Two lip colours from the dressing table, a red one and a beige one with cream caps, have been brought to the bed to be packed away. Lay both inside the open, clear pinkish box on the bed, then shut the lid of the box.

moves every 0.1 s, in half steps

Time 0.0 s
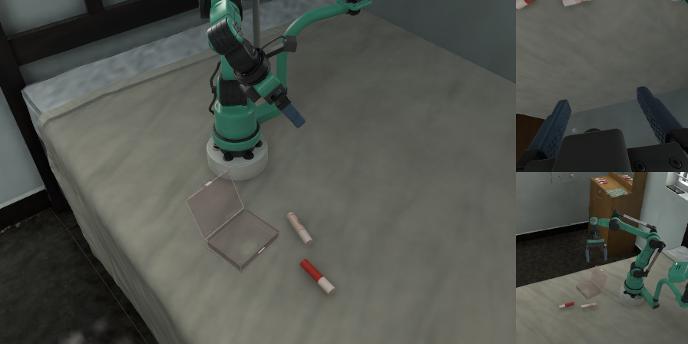C544 R511623416551583522459501591076

R500500500500500500464
R500510500497494502500
R503526500492482503500
R504546499486468505500
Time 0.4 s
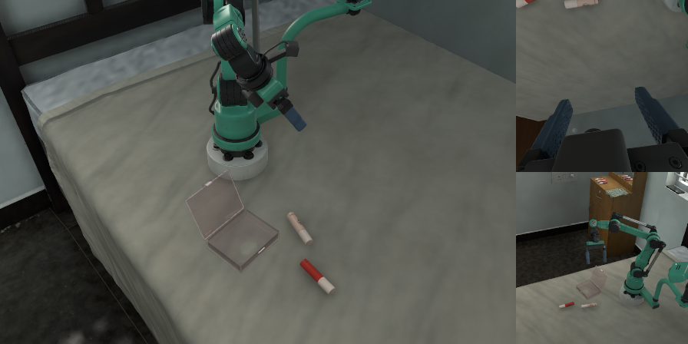C544 R511627416548585523451504587061

R506564498479454509500
R508576497475446510500
R509580498473442511500
R508584497473440511500
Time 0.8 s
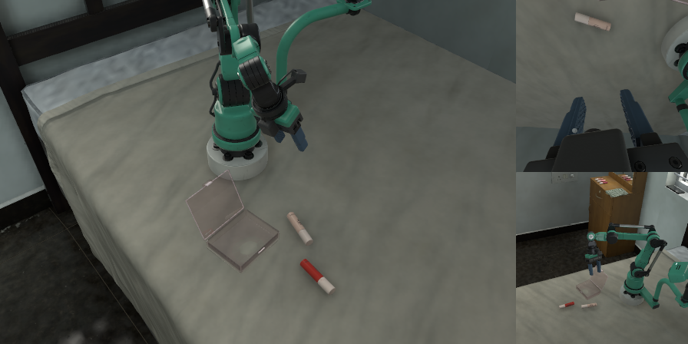C544 R513644415531592522420513558040

R506584495473440511500
R508582494473440511500
R509580495473442511500
R508582494473442511500
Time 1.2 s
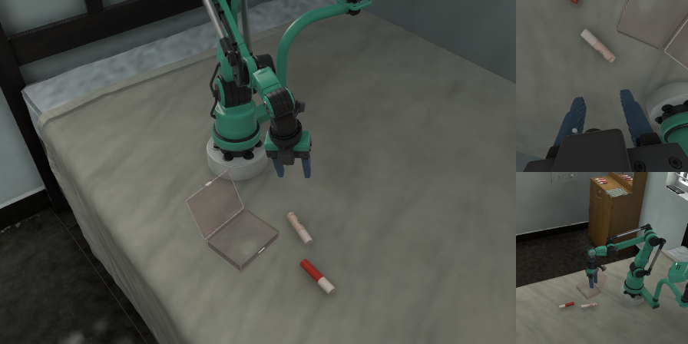C544 R515662414516598513402514514040

R509582493473442511500
R509578493473442511500
R508574494475444510500
R509566495479452509500
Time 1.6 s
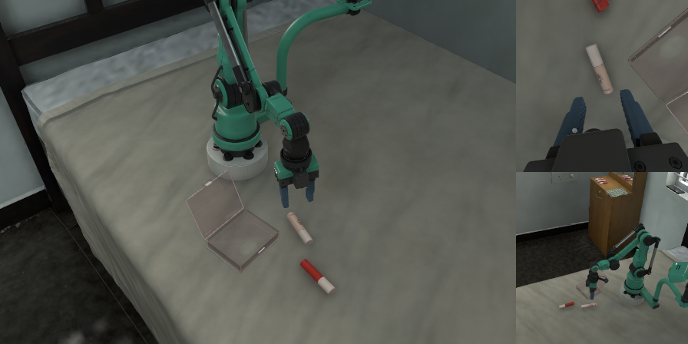C544 R517679413506600498405505470040

R508546497485466507500
R503528498491480505500
R500510500496492501500
R500502500
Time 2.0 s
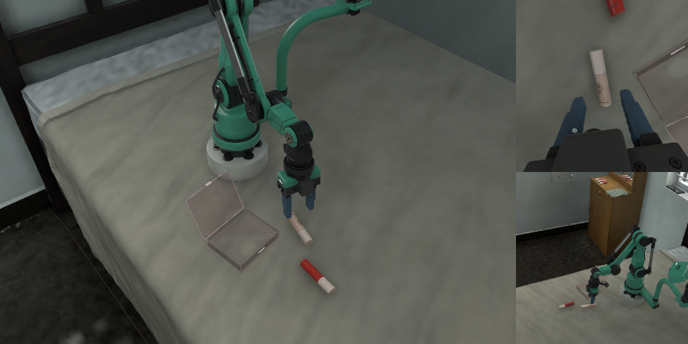C544 R518685412504600492410500457040

hold
hold
R500512500
R502532499501502502500
R500546497
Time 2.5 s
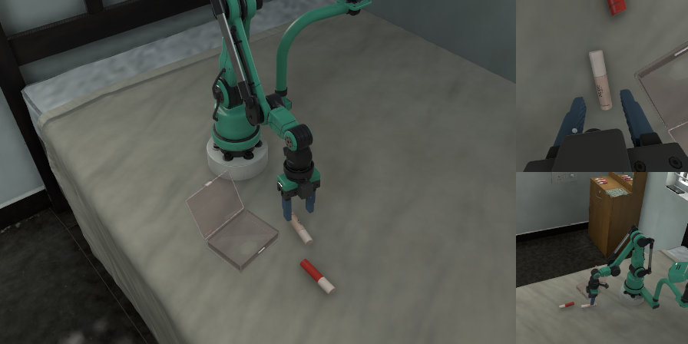C544 R518688412503600492409500458040

R500550497
R500540500
R500524500500500500472
R500512500
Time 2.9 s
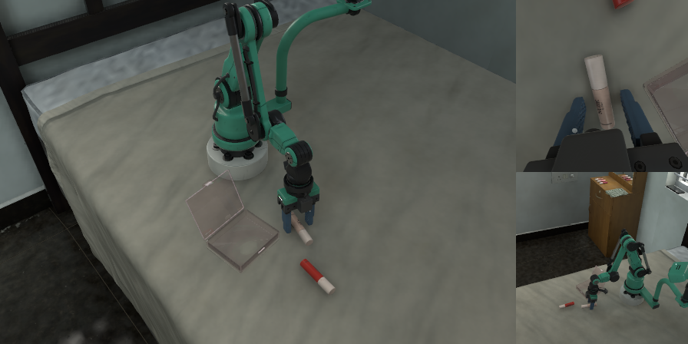C544 R518696412503600493409500458040

R500506500
hold
hold
hold
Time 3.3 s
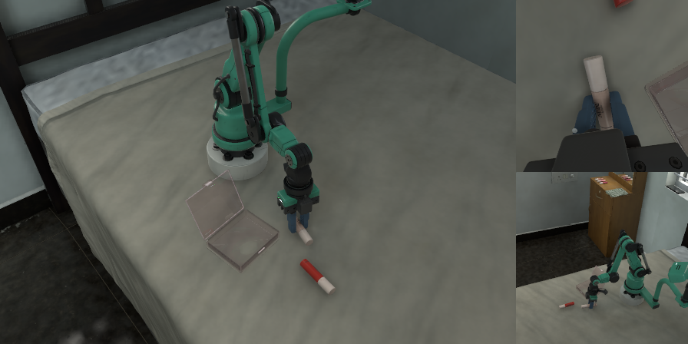C544 R518697412503600493409500458016

hold
hold
R500486500500502500494
R499470498500504500500
R493466498500514500500
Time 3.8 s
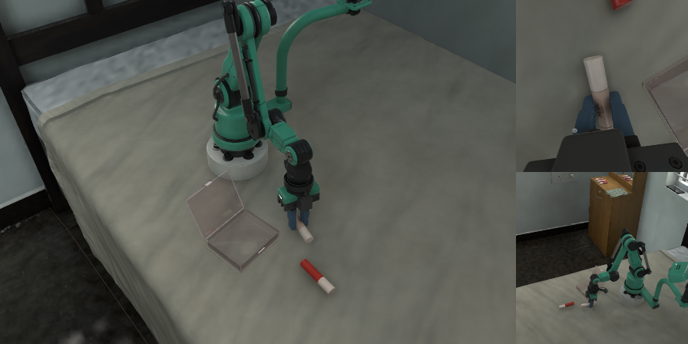C544 R518694412503600493409500459016

R483468498500528500500
R469466496500544500500
R457462493500556500500
R445464492500562500500
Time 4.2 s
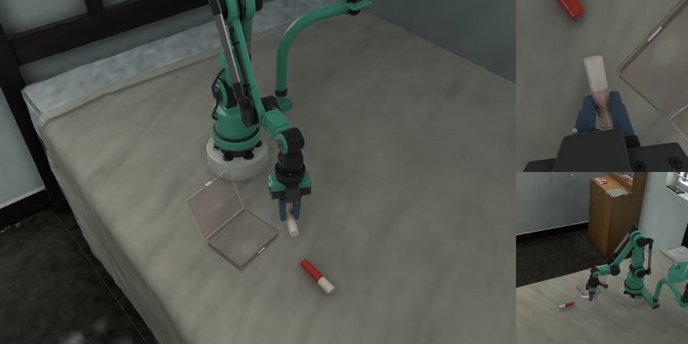C544 R511686411501600492401500489016

R440472491500562500500
R434486490500564500500
R434502490500562500500
R435512492501562502500
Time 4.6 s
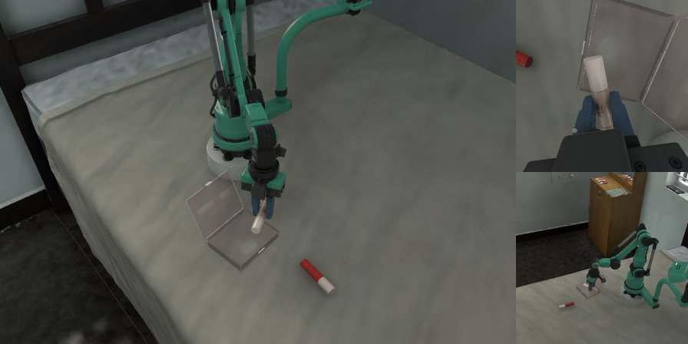C544 R497683408498600493407501536016

R443520491501556502500
R457520493498544501500
R471514495498530501500
R486506498500516500500
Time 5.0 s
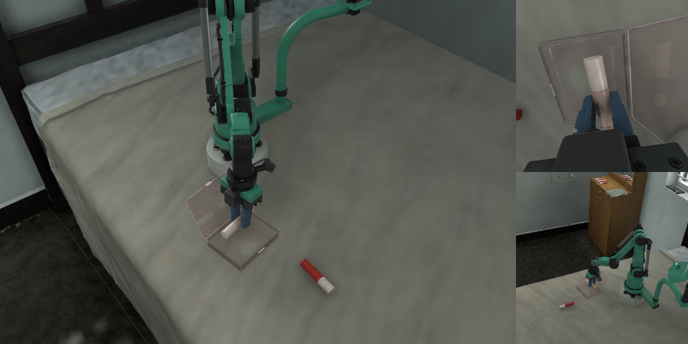C544 R488687407495600494424500565016

R496502501
hold
hold
R500516500
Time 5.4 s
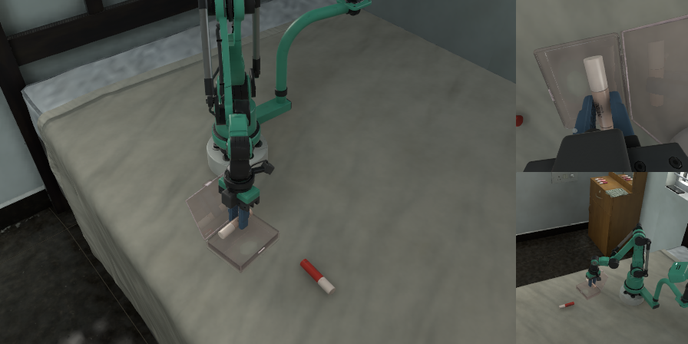C544 R487687407495600494426500567016

R499532498
R499536498
R500534500
R500524500
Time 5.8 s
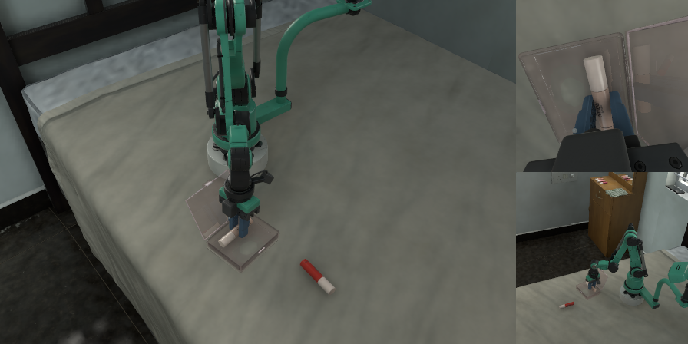C544 R487694407495600494426500567016

R502514499500500500510
R500506500500500500509
R500502500
hold
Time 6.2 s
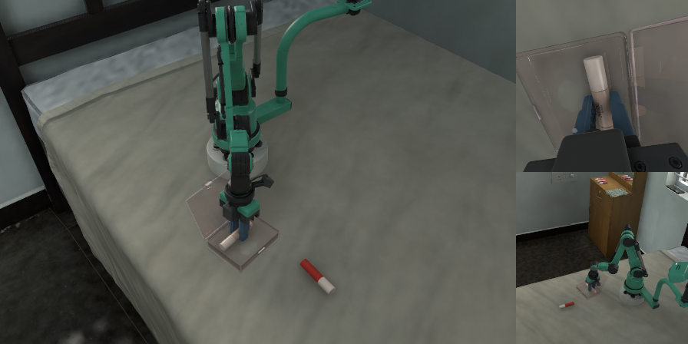C544 R487696407495600494426500567016

hold
hold
hold
hold
R500480500
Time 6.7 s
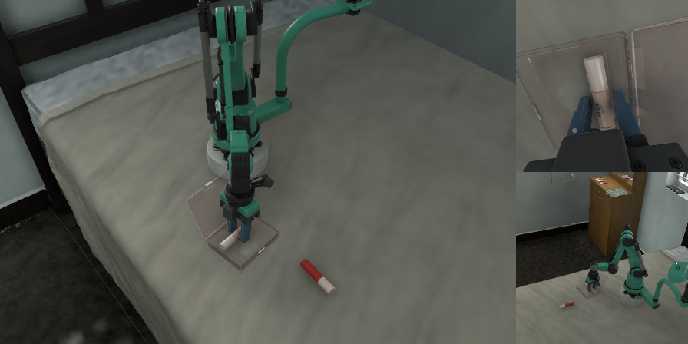C544 R487696407495600494426500567025

R500462500500498500500
R503458500498490501500
R506464495496480501515
R522468483496464501500
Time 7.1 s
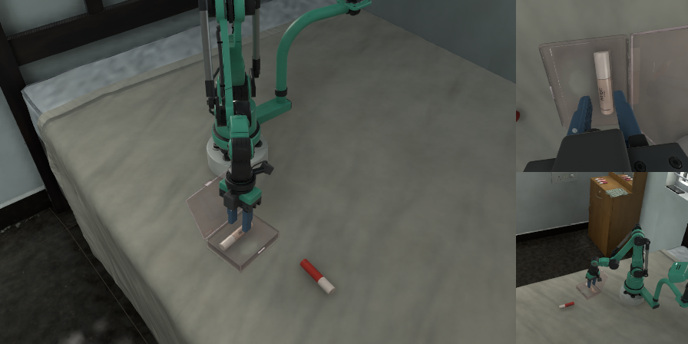C544 R488687406495600492419501558027

R541476471493450501500
R555482463490442500500
R561488461492438499500
R564494458493436501500
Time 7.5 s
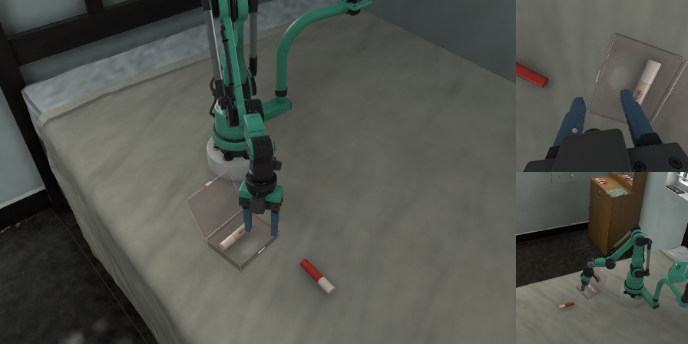C544 R499684399499599485403503524040

R564496455491434502500
R562498457490438500500
R564502458490436500500
R562504459490438500500
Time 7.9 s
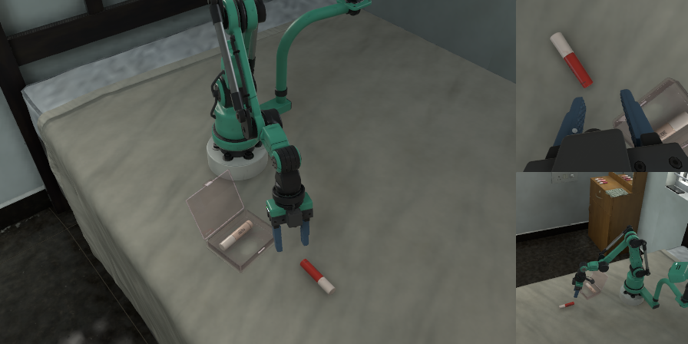C544 R514683389508598480405501469040

R557506463492442499500
R546506472494454499500
R532504480494468499500
R514500489497484500500
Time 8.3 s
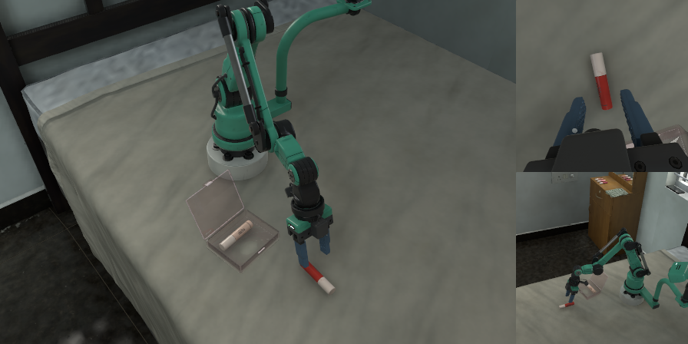C544 R524684383515597479419500441040

R503500498
R500500500500500500500
hold
R500504500
R500520500
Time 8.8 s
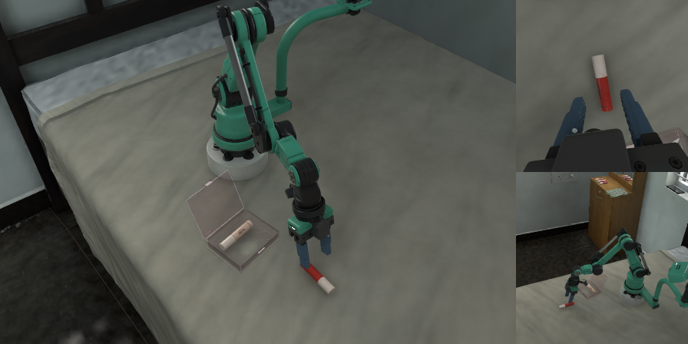C544 R524685383515597479419500441040

R500538497
R502546496
R502548496
R502534496
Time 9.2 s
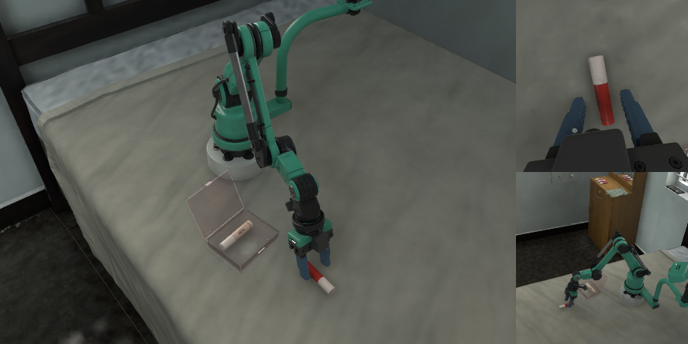C544 R524694382515597479419500441040

R500518497500500500472
R500510500
hold
hold
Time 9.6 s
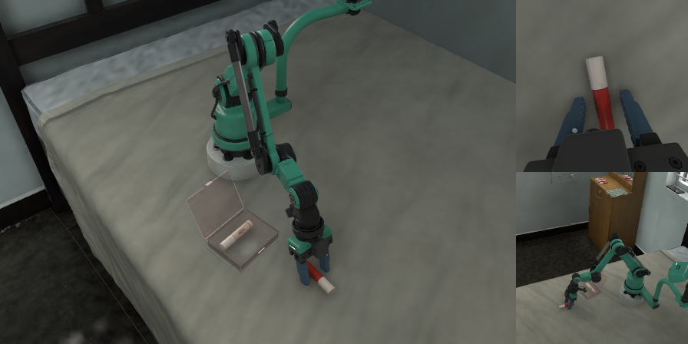C544 R524697382515597479419500441030

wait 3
R500500500500500500494
hold
hold
R500486500
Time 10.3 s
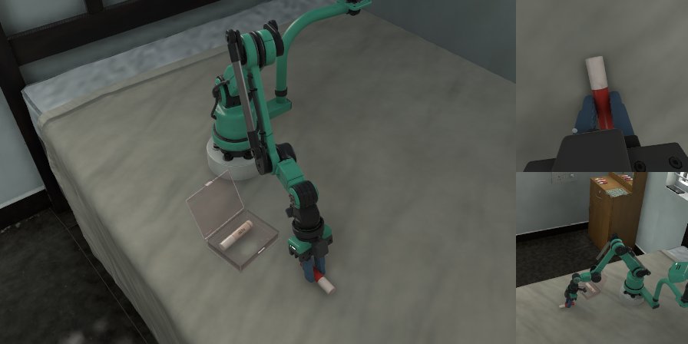C544 R524696382515597479419500441016

R500472500500504500500
R494472502500514500500
R486476508500528500500
R472480516500542500500
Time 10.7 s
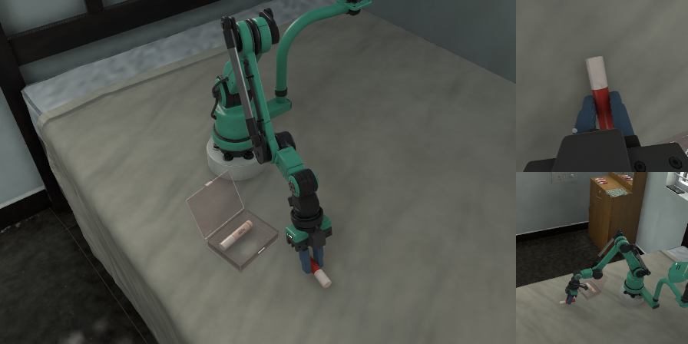C544 R522691383512597477411500454016

R460482523500554500500
R452484527500560500500
R451486531500562500500
R451490531502560499500
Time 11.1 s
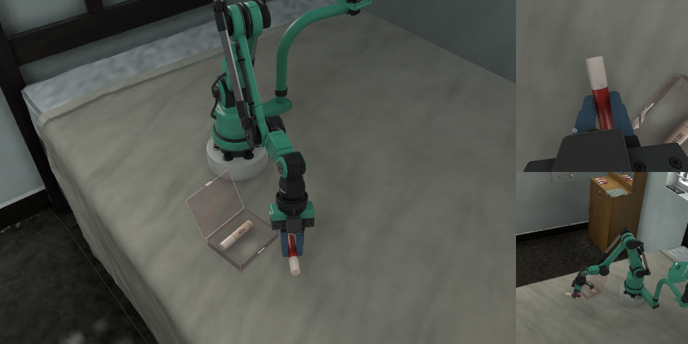C544 R512687389501597474400500497016

R449492532502562499500
R449496532500562500500
R451498531500562500500
R453500531500560500500
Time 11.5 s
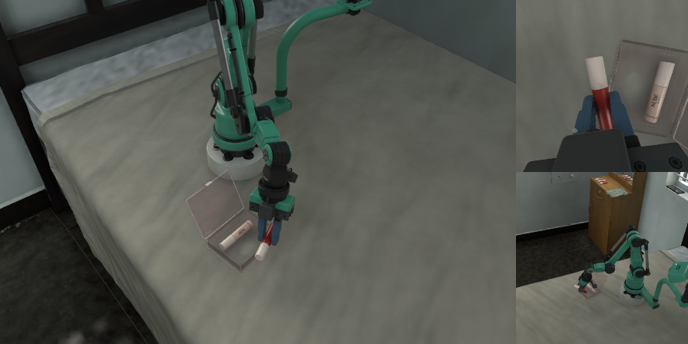C544 R500686396490597477410501543016

R456502529501554502500
R464500523501542502500
R475500517500530500500
R487500510500516500500
